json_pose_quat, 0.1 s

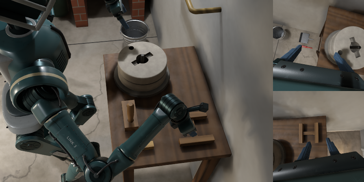R 531 -390 210, 45 2 -89, 4 -100 0, 50. L 454 256 203, 42 -6 -91, -15 -99 -1, 110. Base. Camera 193 -829 1148, 17 56 -81, 96 -27 1
{"right": {"position": [0.531, -0.390, 0.210], "rotation": [0.005, -0.972, -0.017, -0.233], "gripper": 0.050}, "left": {"position": [0.454, 0.256, 0.203], "rotation": [0.013, 0.974, -0.073, 0.216], "gripper": 0.110}, "base": [0.000, 0.000, 0.000]}

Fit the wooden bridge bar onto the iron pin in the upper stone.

{"right": {"position": [0.531, -0.390, 0.211]}, "left": {"rotation": [0.014, 0.973, -0.073, 0.217]}, "base": [-0.029, 0.032, -0.039]}
